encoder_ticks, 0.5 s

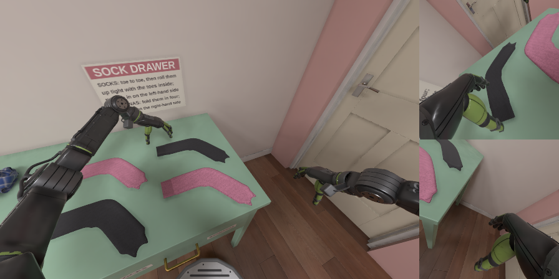R joints 28 96 -50 126 56 -37 40, 379 -371 237, -1 0 -100, 99 16 -1, 93, tips 15 -7 124, 21 101 125, 4 101 125, -12 102 122, -28 101 104. L joints 65 35 -44 61 83 -79 -47, 609 242 289, 1 0 -100, -47 88 0, 93, tips 15 7 124, 21 -101 125, 4 -101 125, -12 -102 122, -28 -101 104. Torso joints 400. Base. Head 0 42. Camera 106 -1 738, 74 0 -67, 0 -100 0
2362,3146,1475,3484,2690,1629,2507,93,15,-7,124,21,101,125,4,101,125,-12,102,122,-28,101,104,2786,2448,1550,2747,2996,1144,1508,93,15,7,124,21,-101,125,4,-101,125,-12,-102,122,-28,-101,104,400,0,0,2048,2048,2526

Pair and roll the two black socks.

2448,2893,1545,3434,2734,1414,2333,79,15,2,125,21,95,126,4,96,125,-12,95,122,-28,97,106,2787,2433,1550,2705,2998,1149,1460,79,15,-2,125,21,-94,125,4,-95,125,-12,-94,122,-28,-96,106,400,0,0,2048,2049,2526
